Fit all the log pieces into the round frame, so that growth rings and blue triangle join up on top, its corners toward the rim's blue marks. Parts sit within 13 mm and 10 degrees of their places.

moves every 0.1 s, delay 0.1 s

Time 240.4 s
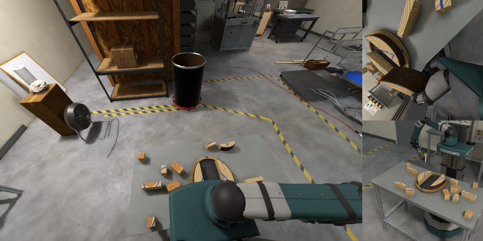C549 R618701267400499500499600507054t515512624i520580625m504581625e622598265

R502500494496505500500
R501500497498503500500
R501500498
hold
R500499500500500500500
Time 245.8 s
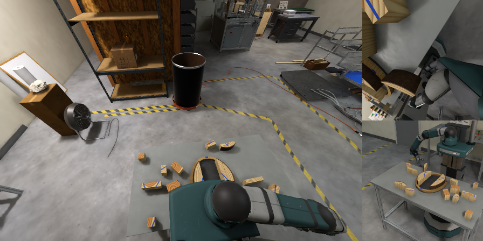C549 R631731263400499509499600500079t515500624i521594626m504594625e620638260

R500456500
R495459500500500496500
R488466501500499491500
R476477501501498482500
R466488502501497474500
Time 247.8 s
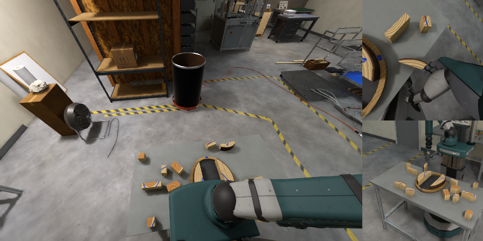C549 R601708263440580496580560506077t532508626i521602624m504599626e603561261

Rt502577453i504524483m501535482
Rt483553465i502511490
Rt485526482i501506494m500507493
Rt492508495i500496502m500501499
Rt499500501i498475512m500484509
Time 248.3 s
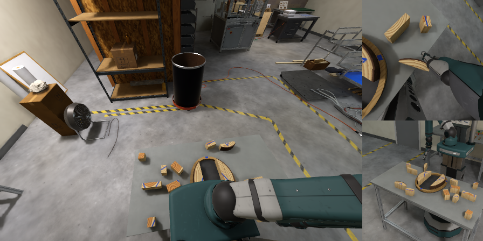C549 R601708263440580496580560506027t560601575i526639602m504648607e603561261

Rt503496504i497453509m500458513
Rt503496503i497451499m500447504
Rt504497502m500457496
Rt504497501i500488495
Rt503497501i500496497m500491496
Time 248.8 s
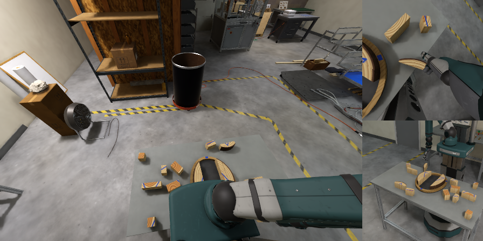C549 R601708263440580496580560506000t562599578i523584607m504594615e603561261

Rt501497502m500496498
Ri499486492m500484491
Ri499475479m500472477
Ri500478479m500475476
Ri501488487m501487486
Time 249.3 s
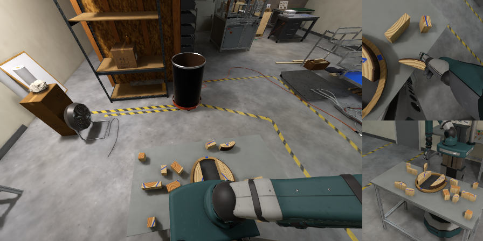C549 R601708263440580496580560506000t564595580i521567596m504569602e603561261

Rt500501500i500499499m500499499
Rt498501500i500499498m500499498
Rt496502499i500499498m500498497
Rt498501499i500498497
Rt496502499i500498496m500498496
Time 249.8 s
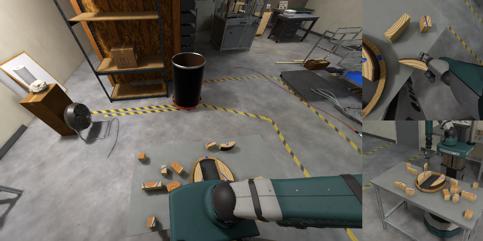C549 R601708263440580496580560506000t562597580i522555582m505556587e603561261

Rt495502499m500498496
Rt495502499i500499497m500498496
Rt496502499i500499497m500499497
Rt497501499m500499497
Rt508497501i500499499
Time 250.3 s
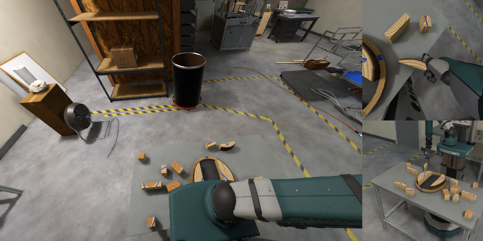C549 R601708263440580496580560506000t556599578i522553578m505553581e603561261

Rt508496502m500499499
hold
Rt503498501
hold
hold
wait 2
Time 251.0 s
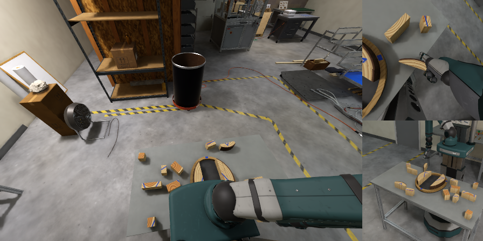C549 R601708263440580496580560506000t564595580i522552577m505552579e603561261

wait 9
Rt508497495
hold
Rt508496496
Rt508495497
Rt508494497
Rt509494498
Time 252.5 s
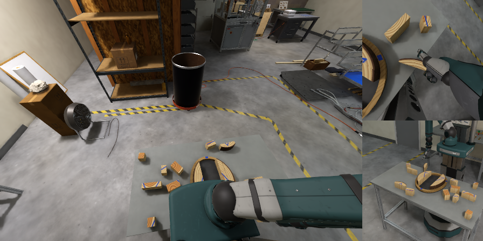C549 R601708263440580496580560506000t575590574i522552577m505552579e603561261

Rt509493498
Rt510492497
Rt509493497
Rt509492497
Rt509492496
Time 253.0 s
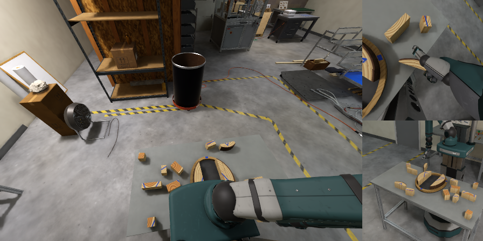C549 R601708263440580496580560506000t589580570i522552577m505552579e603561261

Rt508492496
Rt503494500
Rt508491496
Rt508491495
Rt508491494
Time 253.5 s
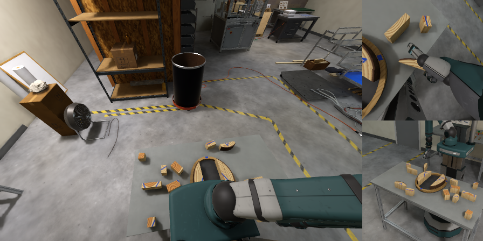C549 R601708263440580496580560506000t600568566i522552577m505552579e603561261

Rt505494496
hold
hold
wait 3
Rt500500499 B496500497
B485500486
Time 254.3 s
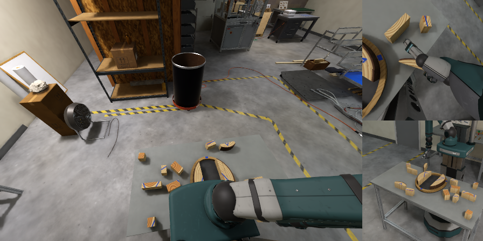C549 R601708263440580496580560506000t606561561i522552577m505552579e603561261

B469501472
B455502461
Rt500501499 B448502456
B447502455
Rt501500499 B452502458
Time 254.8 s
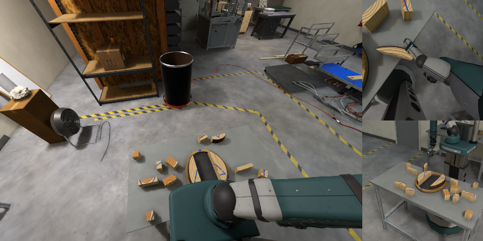C549 R601708264440580496580560506000t606561560i522552577m505552579e603561262

B463501467
Rt501499499 B477501480
Rt501498499
Rt502498499
hold
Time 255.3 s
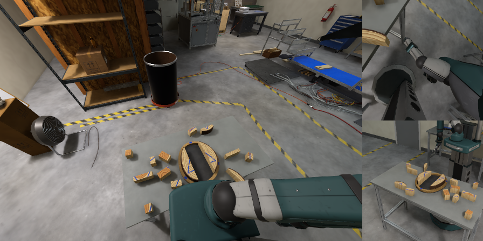C549 R601708264440580496580560506000t608560558i522552577m505552579e603561262

hold
Rt501498499
Rt501498499
hold
Rt501500499
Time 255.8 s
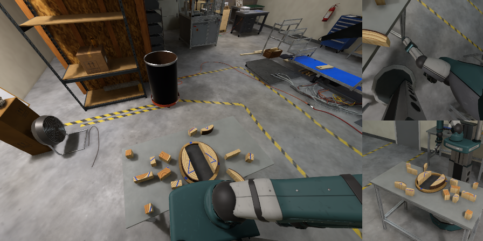C549 R601708264440580496580560506000t610558557i522552577m505552579e603561261

hold
hold
R499500508500505500500t501500499
R499501518500512500500
R498503532500521500500
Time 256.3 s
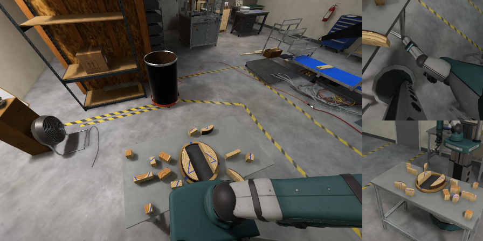C549 R601708265440580497580560504000t611557556i522552577m505552579e603561262

R497504544500529500500t501500499
R496504552500533500500t500499499
R497504555500534500500t500499500
R499504555500534500500t500499501
R501504555500535500500t499501501
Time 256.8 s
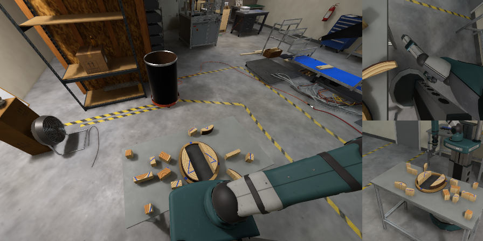C549 R599710290446580528571560463000t612557554i522552577m505552579e603563282

R498503551500534500500
R495503546500532499500
R496502533500524499500
R498501520500515500500t500501499
R501501510500508500500
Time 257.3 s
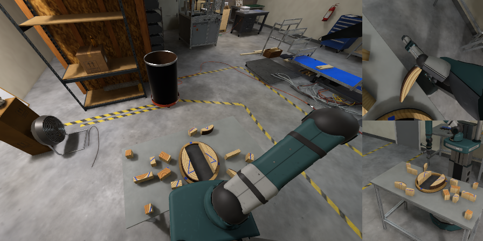C549 R599712316470580552540560431000t611558555i522552577m505552579e596565304

R501500504
R500500501500501500500
Rt501500499
hold
Rt501499499
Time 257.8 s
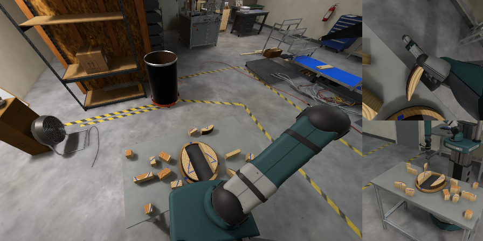C549 R599712319474580554534560428000t611558554i522552577m505552579e594565306

R498500501500499500500t501497500
R488502505500496500500
R476505510500492500500
R468509514500488500500t500501500
R467514514500487500500t500501500
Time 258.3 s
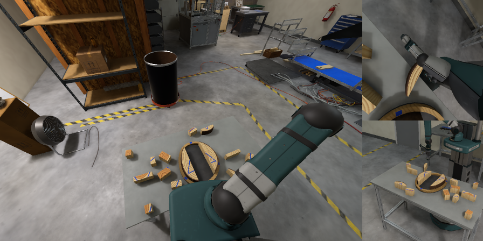C549 R593713321471580553538560430000t613556554i522552577m505552579e592566310

R478523508500492500500
R492532503500497500500t500499501
R499535500t500499502
R500533500
R500524500
